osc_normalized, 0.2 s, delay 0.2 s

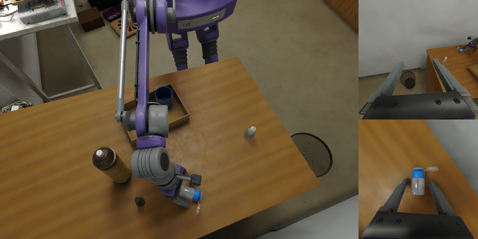R 724 -342 18, 26 31 -91, 76 -65 0, 60. L 349 257 401, 87 -14 -47, -12 -99 6, 80. Camera 820 -400 733, -43 15 -89, 35 94 -1

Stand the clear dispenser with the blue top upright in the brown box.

[0.000, 0.000, 0.000, 0.000, 0.000, 0.000, 0.49, 0.000, 0.000, 0.000, 0.000, 0.000, 0.000, -1.00]
